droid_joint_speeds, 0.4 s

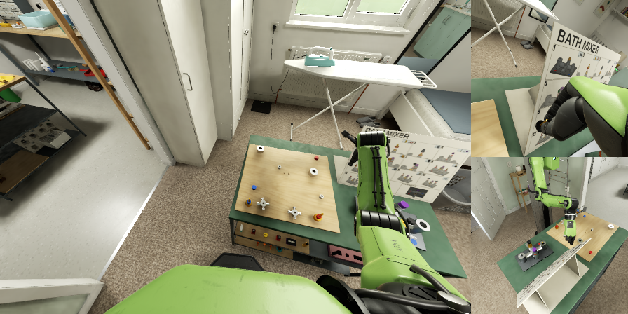R joints 32 32 70 -79 47, 588 -497 150, 0 0 -100, 51 -86 0, 0, tips 15 38 124, 16 55 126, 6 45 65, -10 42 58. Torso joints 786. Base. Camera 124 6 734, 60 5 -80, 9 -100 0

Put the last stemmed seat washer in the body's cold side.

[0.00, 0.00, 0.00, 0.00, 0.00, 1.00, 0.000, 0.000, 0.000, 0.000, 0.000, 0.000, 0.000, 0.000, 0.000, 0.000, 0.000, 0.000, 0.000, 0.000, 0.000, -0.523]
